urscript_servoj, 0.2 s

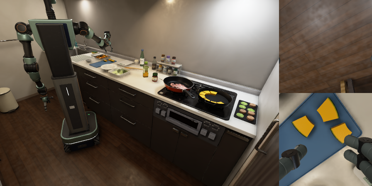R joints 38 38 66 31 -107 81, 548 -528 1000, 2 0 -100, -10 -100 -1, 52, tips 0 -35 145, 12 34 147, -12 34 147. L joints -17 6 43 -1 -20 1, 139 315 504, 10 9 -99, -99 4 -9, 126, tips 0 75 145, 12 -74 147, -12 -74 147. Torso joints 796. Base. Camera -1473 -254 1487, 80 -31 -51, -34 -94 2
servoj([0.6555, 0.6592, 1.1600, 0.5436, -1.8654, 1.4096]) # right
rq_move(150) # right
set_thumb([0.000, -0.035, 0.145]) # right
set_index([0.012, 0.034, 0.147]) # right
set_middle([-0.012, 0.034, 0.147]) # right
servoj([-0.2976, 0.0985, 0.7479, -0.0092, -0.3535, 0.0106]) # left
rq_move(0) # left
set_thumb([0.000, 0.075, 0.145]) # left
set_index([0.012, -0.074, 0.147]) # left
set_middle([-0.012, -0.074, 0.147]) # left
set_torso([0.796])
set_base([0.000, 0.000, 0.0000])

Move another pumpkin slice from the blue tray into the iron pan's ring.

servoj([0.6304, 0.5848, 1.1400, 0.4856, -1.8182, 1.0793]) # right
set_base([0.000, 0.000, -0.0001])
